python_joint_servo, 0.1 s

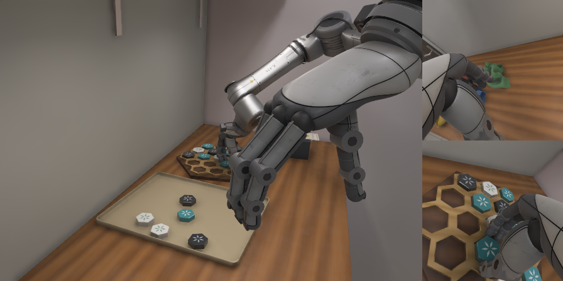R joints 12 98 -47 90 -124 58 -72, 387 -732 34, 0 0 -100, 6 -100 0, 40, tips 14 23 134, 26 79 135, 7 79 135, -11 45 63. L joints 87 41 -64 119 61 -98 92, 613 5 351, 0 0 -100, -100 0 0, 104, tips 9 10 133, 25 -112 135, 6 -113 135, -11 -113 131. Torso joints 778. Base. Camera 793 254 514, -31 -88 -36, -95 32 4
right.servo_j([0.213, 1.711, -0.824, 1.565, -2.170, 1.021, -1.264])
right.gripper.move(0.040)
right.move_thumb(0.014, 0.023, 0.134)
right.move_index(0.026, 0.079, 0.135)
right.move_middle(0.007, 0.079, 0.135)
right.move_ring(-0.011, 0.045, 0.063)
left.servo_j([1.526, 0.711, -1.121, 2.076, 1.066, -1.716, 1.601])
left.gripper.move(0.104)
left.move_thumb(0.009, 0.010, 0.133)
left.move_index(0.025, -0.112, 0.135)
left.move_middle(0.006, -0.113, 0.135)
left.move_ring(-0.011, -0.113, 0.131)
torso.move(0.778)
base.move(0.000, 0.000, 0.000)

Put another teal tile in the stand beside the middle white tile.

right.servo_j([0.212, 1.716, -0.823, 1.565, -2.164, 1.018, -1.267])
right.gripper.move(0.045)
right.move_thumb(0.014, 0.021, 0.135)
right.move_index(0.026, 0.082, 0.135)
right.move_middle(0.007, 0.082, 0.135)
right.move_ring(-0.011, 0.044, 0.062)
